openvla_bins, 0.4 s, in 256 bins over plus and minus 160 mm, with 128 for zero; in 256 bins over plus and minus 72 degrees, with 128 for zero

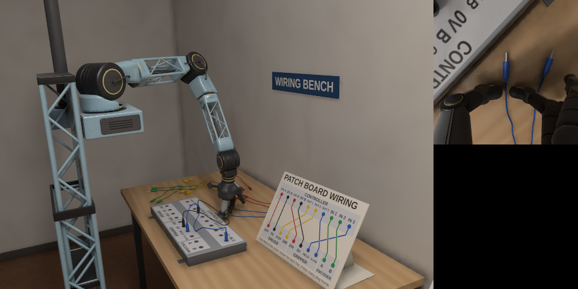R 56 324 1818, 2 92 39, 39 -37 85, 11, tips 0 -18 158, 30 117 162, 0 16 160, -30 120 161. Base. Camera 765, -5 -97 -24

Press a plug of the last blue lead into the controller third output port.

128 125 127 128 128 128 28 128 128 128 128 131 126 128 128 128 128 130 127 128 128 128
